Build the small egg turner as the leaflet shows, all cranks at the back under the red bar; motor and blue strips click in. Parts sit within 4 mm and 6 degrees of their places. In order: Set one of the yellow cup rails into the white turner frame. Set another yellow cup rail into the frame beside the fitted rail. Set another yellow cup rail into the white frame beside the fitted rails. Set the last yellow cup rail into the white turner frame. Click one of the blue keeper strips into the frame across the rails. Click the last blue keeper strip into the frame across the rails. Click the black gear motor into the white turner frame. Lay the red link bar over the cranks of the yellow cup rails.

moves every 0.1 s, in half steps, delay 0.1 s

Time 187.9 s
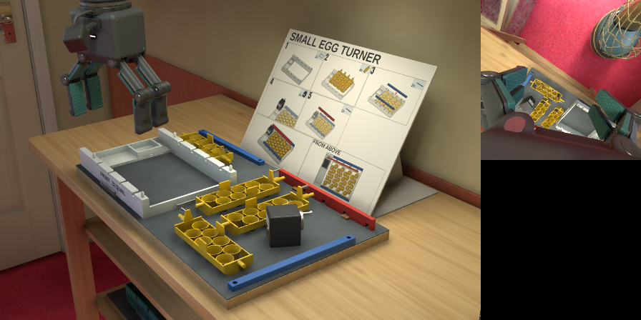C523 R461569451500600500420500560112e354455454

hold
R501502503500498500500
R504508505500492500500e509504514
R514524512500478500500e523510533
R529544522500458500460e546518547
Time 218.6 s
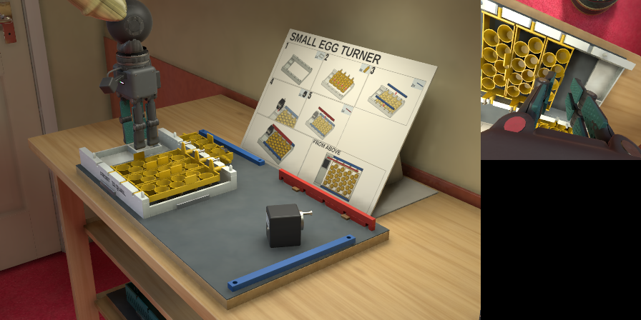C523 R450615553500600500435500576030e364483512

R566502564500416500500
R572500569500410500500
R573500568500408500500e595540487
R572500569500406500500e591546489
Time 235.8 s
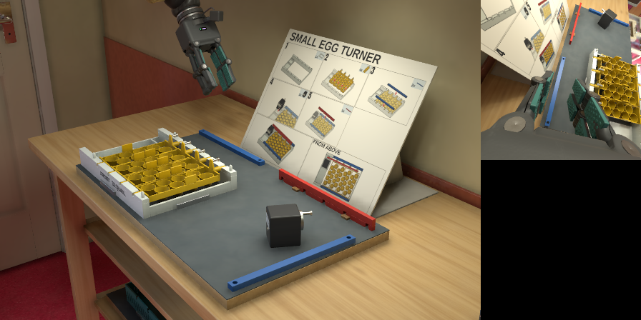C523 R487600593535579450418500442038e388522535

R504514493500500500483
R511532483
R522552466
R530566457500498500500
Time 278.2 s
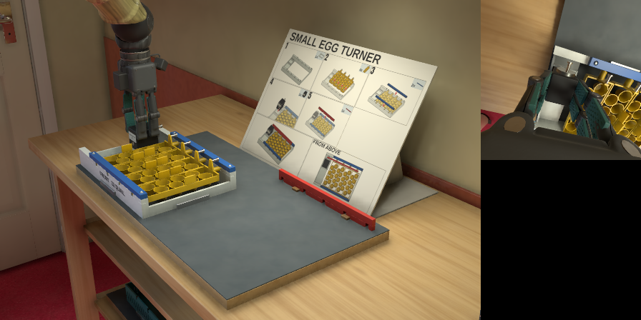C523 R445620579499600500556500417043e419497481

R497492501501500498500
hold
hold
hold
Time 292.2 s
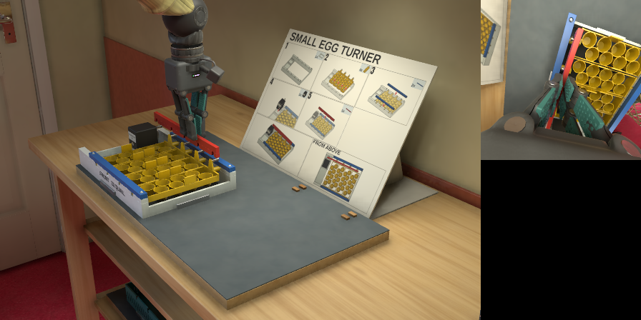C523 R475612554500600500417500444007e410487478

R498510499
R500512500
R500510500
R500510500
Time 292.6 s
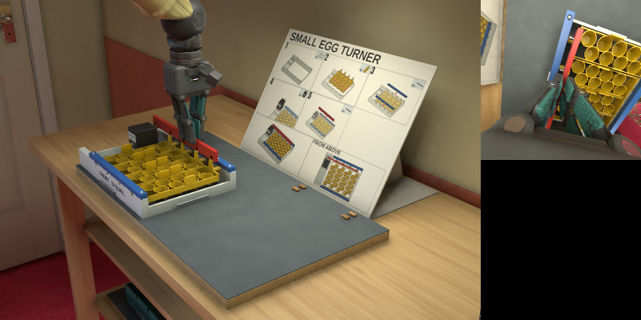C523 R474614553500600500417500444007e410487478

R499508502
R499506502
hold
hold
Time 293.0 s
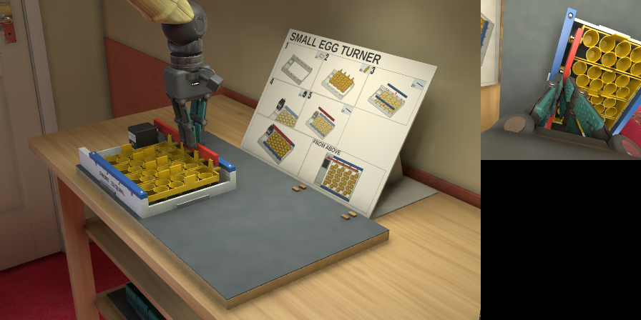C523 R475616553500600500417500444007e411488479

hold
R497498501500500500510
R497498501500500500506
hold
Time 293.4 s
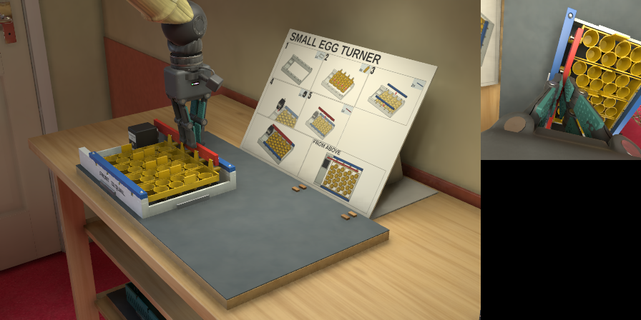C523 R474616553500600500417500444009e410488479

hold
hold
hold
hold
R500492500
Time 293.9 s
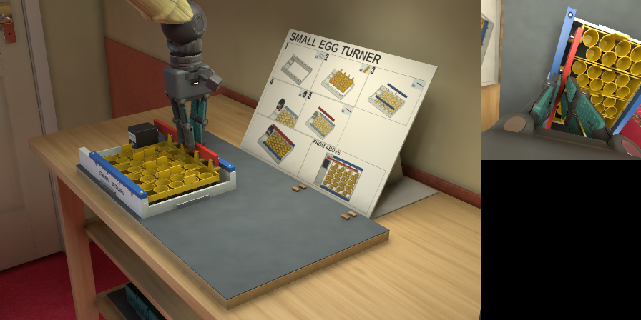C523 R474616554500600500417500444013e410488479

R499484497
R498462487
R496438473500500500540
R492416442500500500540
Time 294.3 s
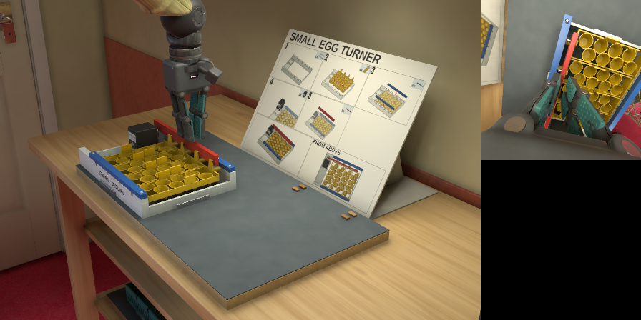C523 R474610552500600500417500444013e409486477

R491406414500500500540
R489416404500500500540
R490438411499500502540
R494466443499500502530
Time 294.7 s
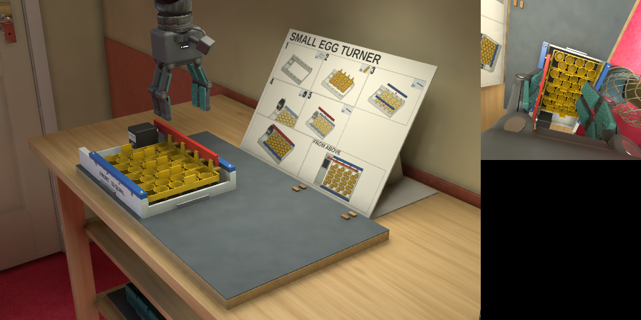C523 R472592534501600501417501444081e402475459

R498486470
R499498488497500501500
R499498497
hold
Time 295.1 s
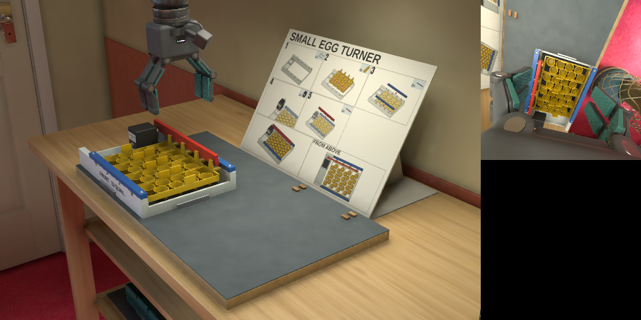C523 R472589528500600501417500444100e399472451

hold
hold
hold
hold
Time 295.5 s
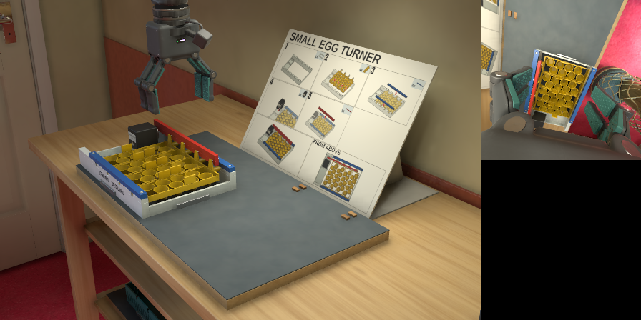C523 R472589528500600500417500444100e399472451

hold
hold
hold
hold
